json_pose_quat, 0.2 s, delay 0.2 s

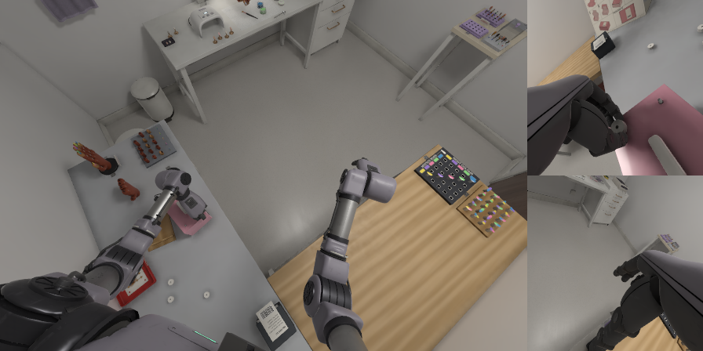R 597 -185 315, 0 0 -100, 100 0 0, 96, tips 15 -12 123, 26 105 124, 5 106 125, -16 106 122, -40 102 103. L 268 355 132, 2 0 -100, 44 90 1, 16, tips 15 -28 124, 22 -60 126, 5 -59 125, -12 -42 56, -28 -40 51. Base. Camera 212 21 1052, 34 14 -93, 38 -93 0
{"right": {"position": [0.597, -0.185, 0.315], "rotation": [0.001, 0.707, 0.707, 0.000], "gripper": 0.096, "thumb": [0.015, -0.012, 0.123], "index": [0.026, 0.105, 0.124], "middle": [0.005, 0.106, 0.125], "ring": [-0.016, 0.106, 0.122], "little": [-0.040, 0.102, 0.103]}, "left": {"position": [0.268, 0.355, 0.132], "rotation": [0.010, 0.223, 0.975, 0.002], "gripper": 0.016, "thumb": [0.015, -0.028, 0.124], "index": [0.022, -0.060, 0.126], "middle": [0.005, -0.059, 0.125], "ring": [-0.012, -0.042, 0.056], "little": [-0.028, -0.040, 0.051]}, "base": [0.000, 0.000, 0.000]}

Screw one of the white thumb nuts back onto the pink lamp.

{"right": {"rotation": [0.000, 0.707, 0.707, 0.000]}, "left": {"position": [0.268, 0.356, 0.133], "rotation": [0.003, 0.464, 0.886, -0.001], "gripper": 0.001, "thumb": [0.016, -0.043, 0.120], "index": [0.021, -0.049, 0.122], "middle": [0.005, -0.053, 0.122], "little": [-0.027, -0.040, 0.051]}}
